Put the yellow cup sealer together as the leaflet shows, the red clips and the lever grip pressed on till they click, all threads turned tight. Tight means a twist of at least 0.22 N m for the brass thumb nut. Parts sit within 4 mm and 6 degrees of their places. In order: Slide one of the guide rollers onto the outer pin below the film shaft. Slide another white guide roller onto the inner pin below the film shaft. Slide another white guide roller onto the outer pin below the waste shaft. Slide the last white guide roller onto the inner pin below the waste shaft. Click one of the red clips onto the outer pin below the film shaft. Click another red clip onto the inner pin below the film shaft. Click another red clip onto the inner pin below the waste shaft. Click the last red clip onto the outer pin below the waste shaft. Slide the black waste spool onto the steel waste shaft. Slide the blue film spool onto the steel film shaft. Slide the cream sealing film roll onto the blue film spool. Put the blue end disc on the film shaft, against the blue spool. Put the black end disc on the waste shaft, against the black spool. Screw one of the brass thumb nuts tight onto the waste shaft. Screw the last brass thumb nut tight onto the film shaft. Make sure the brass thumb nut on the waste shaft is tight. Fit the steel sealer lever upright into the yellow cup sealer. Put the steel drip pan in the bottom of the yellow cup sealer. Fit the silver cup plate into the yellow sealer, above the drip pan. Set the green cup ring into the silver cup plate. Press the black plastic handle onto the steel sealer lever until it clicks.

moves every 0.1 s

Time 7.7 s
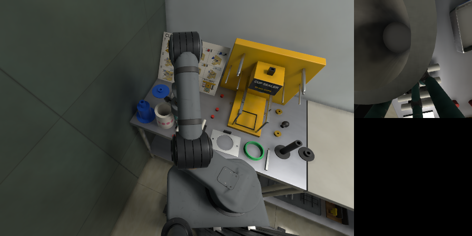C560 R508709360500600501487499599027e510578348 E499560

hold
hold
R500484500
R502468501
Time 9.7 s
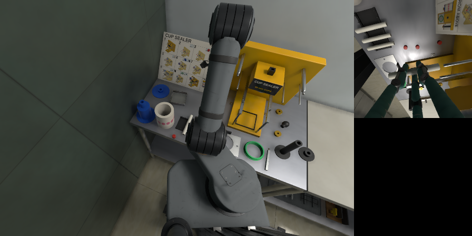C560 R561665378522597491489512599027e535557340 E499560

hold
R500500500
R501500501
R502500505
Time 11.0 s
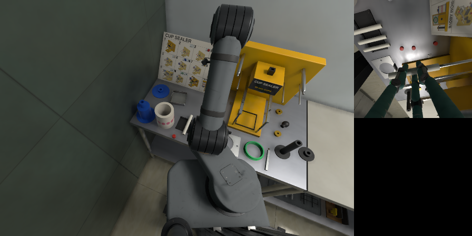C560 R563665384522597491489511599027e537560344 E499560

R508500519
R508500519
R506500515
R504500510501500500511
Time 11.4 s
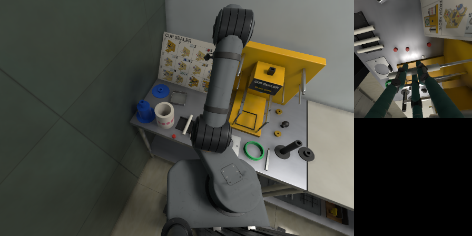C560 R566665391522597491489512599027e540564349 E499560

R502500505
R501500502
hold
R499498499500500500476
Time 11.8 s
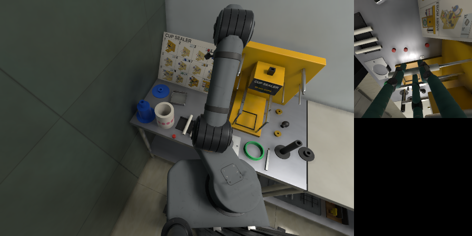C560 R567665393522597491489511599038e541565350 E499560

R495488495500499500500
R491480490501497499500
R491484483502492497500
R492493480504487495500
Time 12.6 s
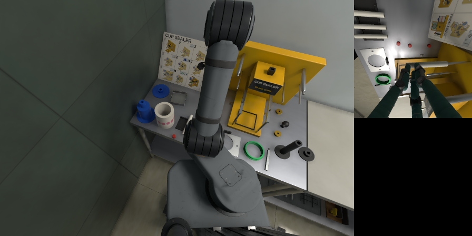C560 R561659380531595509461505592014e530551330 E499560

R494500479505484494500
R494501479504485494500
R495507483504486495500
R496513488503489497500
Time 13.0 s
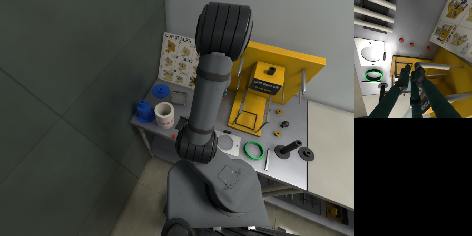C560 R559660371535591524441502581014e525548318 E499560

R498516496501494498500
R502514505500498499500
R506508514
R509502520
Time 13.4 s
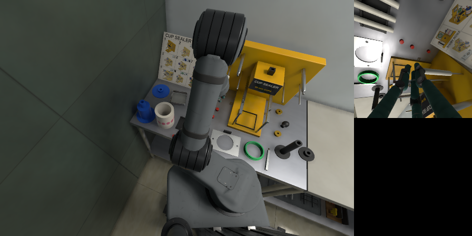C560 R560666372535590527436502577014e525551320 E499560

R511499525
R512499528
R513499530
R512499529
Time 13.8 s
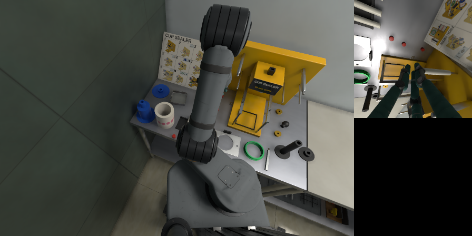C560 R564665384535590526437502577014e529553329 E499560

R511499524
R508499520
R506499514
R504499510
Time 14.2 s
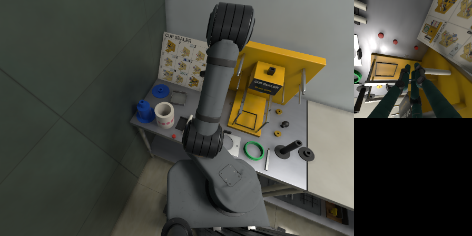C560 R568665393535590526437502577014e533555335 E499560

R502500506
hold
hold
hold
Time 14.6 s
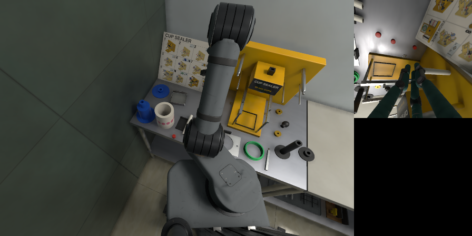C560 R569665394535590527437502577014e534556336 E499560

hold
R499500498500500500510
R498499495
R497497492
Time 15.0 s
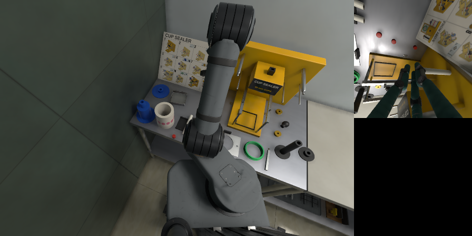C560 R568665393535590527437502577019e533555335 E499560

R495495489
R494494486
R494493485
R496496490
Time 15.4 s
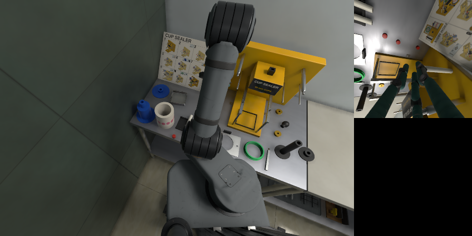C560 R566662388535590527436502577024e531552330 E499560

R499499496
hold
hold
hold
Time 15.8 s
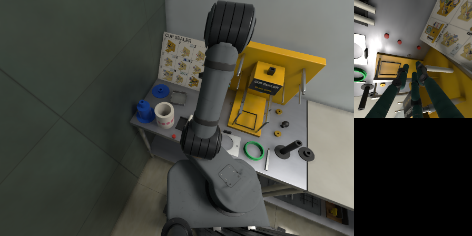C560 R566662387535590527437502577024e531552329 E499560

R497502499500501501500
R492506496499503502500
R484511492498505504500e492505501
R475516488498507506500e487508500
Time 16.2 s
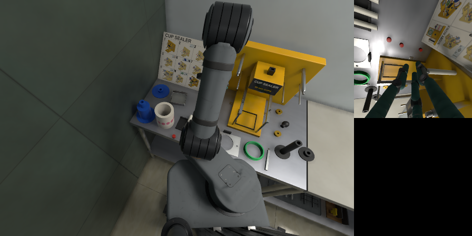C560 R562665385533591524440501580024e529553330 E499560

R467521483498510508500e485511500
R461525478497512510500e484513499
R458528474496514511500e483515497
R455529472496515511500e482516495
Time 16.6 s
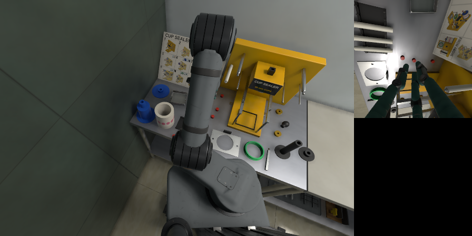C560 R546675376523596515455497589024e522559329 E499560

R454528470496514512500e485517494
R456526470495514512500e487517491
R460524472495513511500e489517492
R465521476496511509500
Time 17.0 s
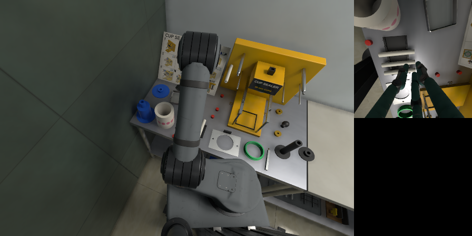C560 R527687364509600505476498597024e516566326 E499560

R472517480497509508500
R480513485498507506500
R488507491499505504500
R495503496
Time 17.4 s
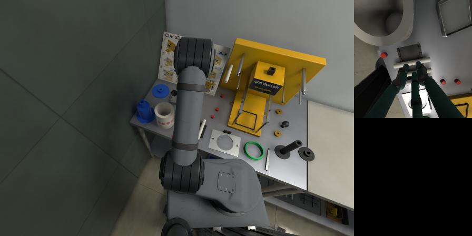C560 R518693357500600501487499599024e514569326 E499560

hold
R500500500
hold
R500500500500500500512
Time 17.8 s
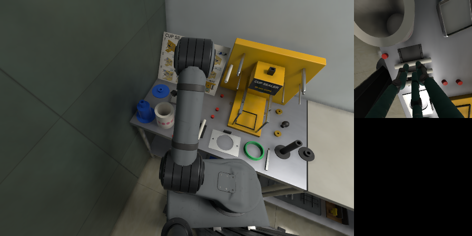C560 R517693357500600501487499599024e514569326 E499560

R500506500
R500515500
R500516500
R500511500
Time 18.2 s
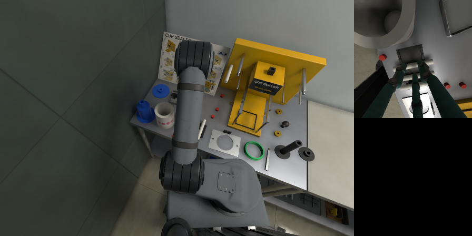C560 R517698356500600501487499599036e515572329 E499560

R500505500
R500502500
hold
hold
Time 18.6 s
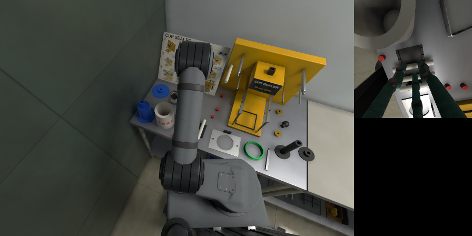C560 R517699357500600501487499599036e515573329 E499560

R500508499
R499517498
R499519499
R500516499500500501500
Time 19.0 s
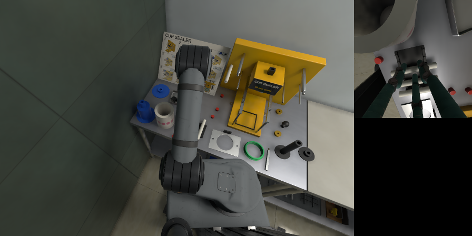C560 R517705356500600501487499599036e515577332 E499560

R500512499
R501509500
R500505500
hold
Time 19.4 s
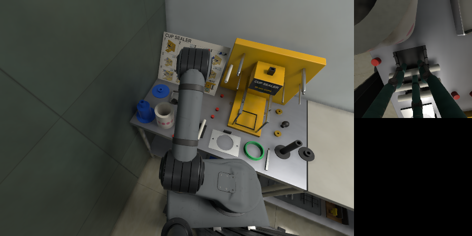C560 R517709356499600501487499599036e516581334 E499560

hold
R500499500500500500464
hold
hold
hold
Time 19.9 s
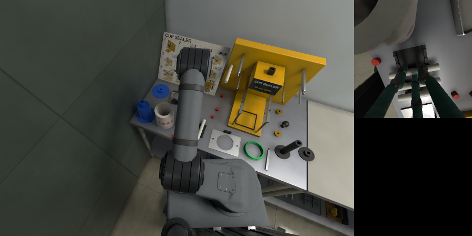C560 R517709356499600501487499599028e516580334 E499560

hold
hold
hold
hold
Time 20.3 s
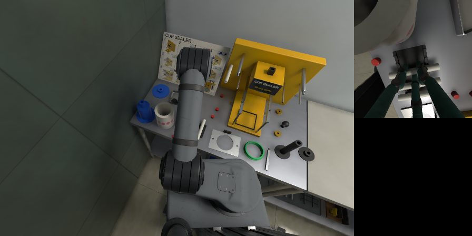C560 R517709356499600501487499599027e516580334 E499560

R500486500
R502472501
R512465502499501500500
R524466505498501501500
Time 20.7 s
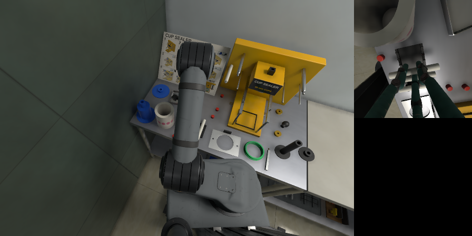C560 R520699357499600501488499599027e517573330 E499560

R535472508497501503500
R543478510498501505500
R547480510499501505500
R547479508500500505500e534493498
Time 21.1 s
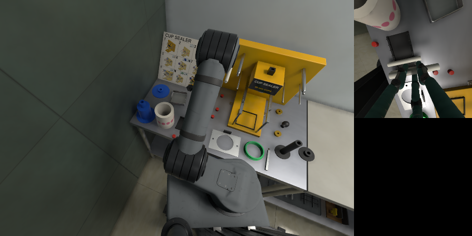C560 R537688360493600499489501599027e530566330 E499560

R546478506501500506500e534494495
R545478506502500506500
R546478506503500506500
R546478505504500506500
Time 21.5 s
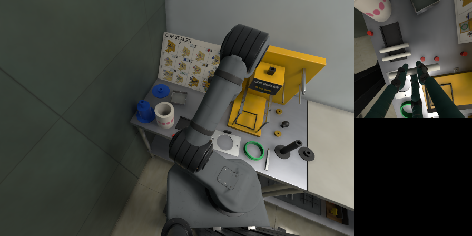C560 R557678363484599502489497599027e545564328 E499560

R546477504506500506500
R542478505507500505500
R531486513505500503500
R519494520
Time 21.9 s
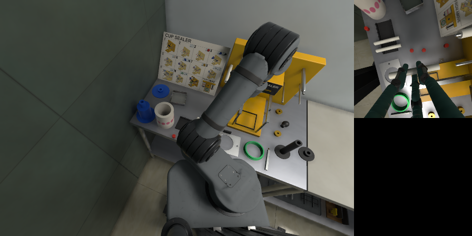C560 R574669367477597510490487599027e557562327 E499560

R509500518
R504501511
R502499504
hold
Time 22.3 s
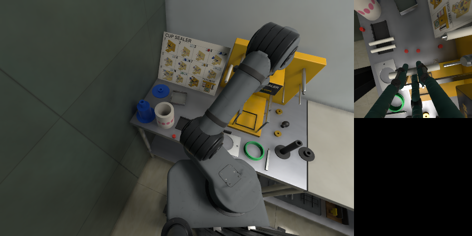C560 R577669372477597510489488599027e560564330 E499560

R500500500
hold
R500500501
R502500504
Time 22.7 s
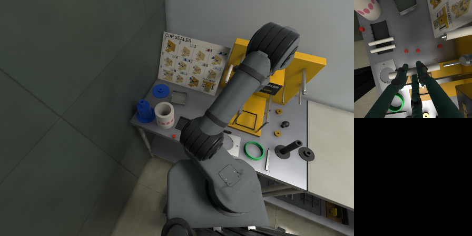C560 R577669372477597510489487599027e560564330 E499560

R504500508
R505500510
R504500509
R502500505500500500500
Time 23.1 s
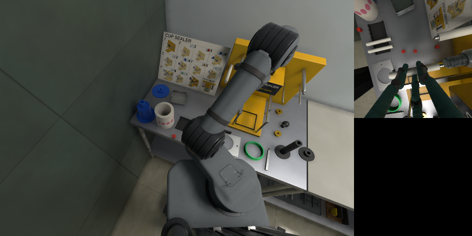C560 R579669375477597510489488599027e561566333 E499560

hold
hold
R503500508
R507500516
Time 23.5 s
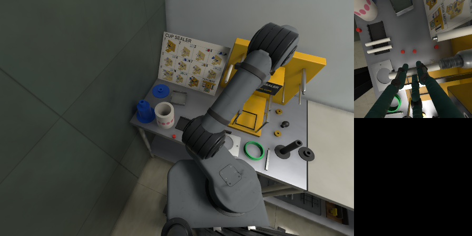C560 R579669377477597510489488599027e562567334 E499560

R508500520
R508500519
R506500515
R504500510500500500511
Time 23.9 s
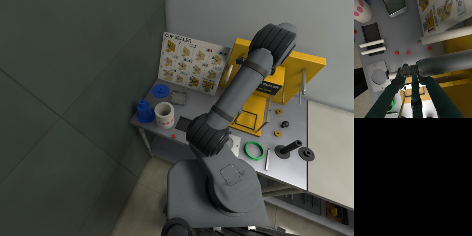C560 R583669385477597509489488599027e566570339 E499560

R502500505
R501500502
hold
R500498498501500500476
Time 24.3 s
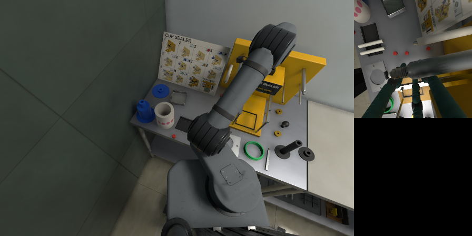C560 R583669386477597509489488599038e566571340 E499560

R500488493501499500500
R500480486502498499500
R497485482506495496500
R493495480509491494500
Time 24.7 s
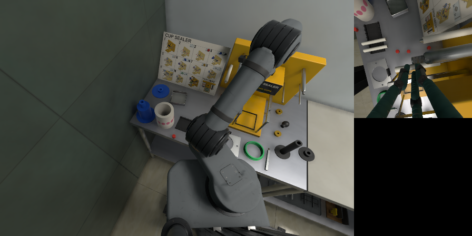C560 R583663381479597513485484598014e562565334 E499560

R490500480510489492500
R491501481511488492500e477489471
R492501481511488492500
R492501480511489493500
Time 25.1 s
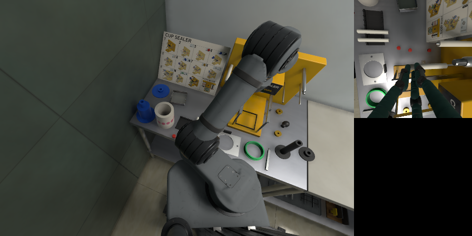C560 R579663372487596527466470589014e553559321 E499560

R491501481511489493500
R491502481511489492500
R492507484509490493500
R494513487507492494500
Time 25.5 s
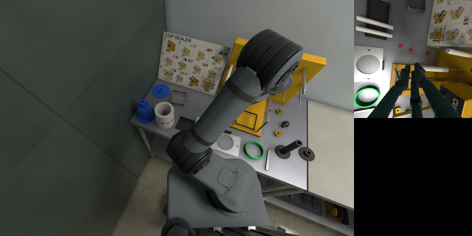C560 R575664365493591541449462577014e548557309 E499560

R499516496504495497500
R503514505
R506508515
R508503520
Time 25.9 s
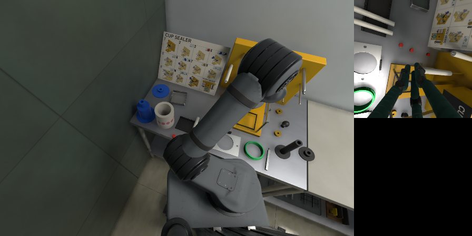C560 R576670366493590544445460573014e550561310 E499560

R510500525
R512499528
R513499530
R512499529
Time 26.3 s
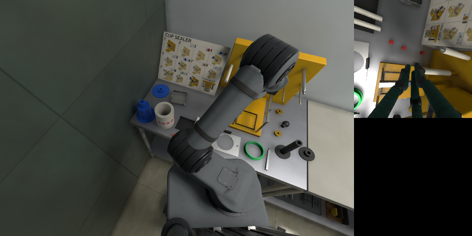C560 R581670378493590543445461573014e554564318 E499560

R510499524
R508499519
R506500514
R504500511
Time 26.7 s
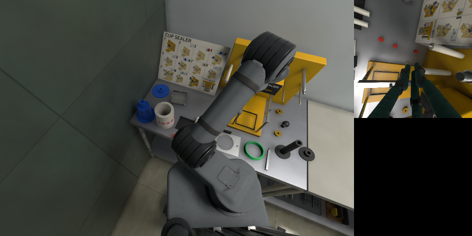C560 R584670386493590543445461573014e557566324 E499560

R503499506
hold
hold
hold
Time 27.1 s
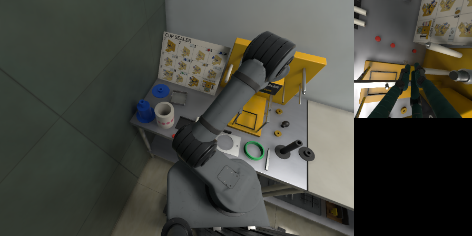C560 R585669388493590543445460573014e557566325 E499560

R499500497500500500510
R497500494
R494496487
R490492481499501500517
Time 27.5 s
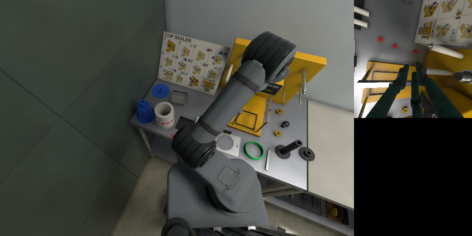C560 R584669385493590543445460573024e556565322 E499560

R478492479495504502500
R466496479490506505500
R459502480487508506500
R457507479486510505500
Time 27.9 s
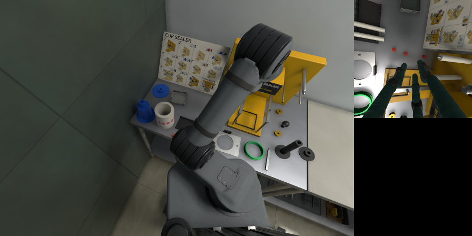C560 R571667376491594534453466582036e548558320 E499560

R455512478485511504500
R454515477486511502500
R456519477487510500500e474503505
R457522476488510499500
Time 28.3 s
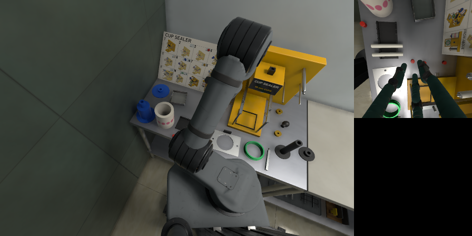C560 R552674366492599515468483593036e537557321 E499560

R459525476490510498500
R461527478492510497500
R463530479493509497500
R467532480495508497500
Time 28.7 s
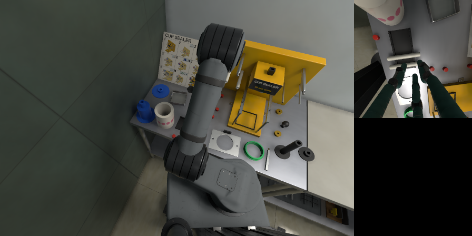C560 R535686356498600503482496598036e527562326 E499560

R478530486497506498500
R489527493
R497519498
R500512500
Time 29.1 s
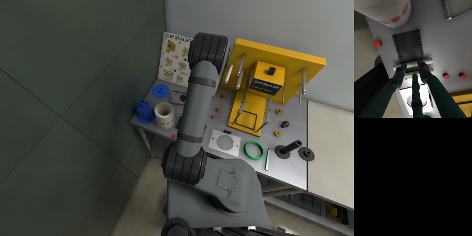C560 R528698352500600500487499599036e523569331 E499560

hold
R500501500
hold
hold
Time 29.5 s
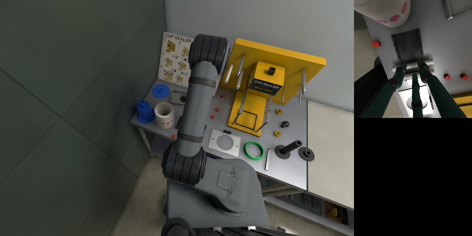C560 R528699352500600501487499599036e524570331 E499560

R498508499500501500500
R497517498
R497519499
R499516500
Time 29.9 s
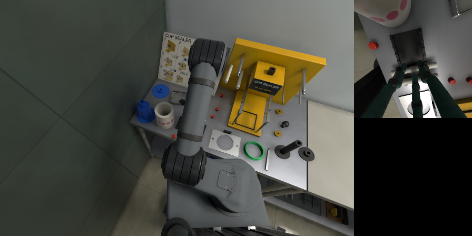C560 R527705352500600501488499599036e524575334 E499560

R500512500
R500509500
hold
R500501500
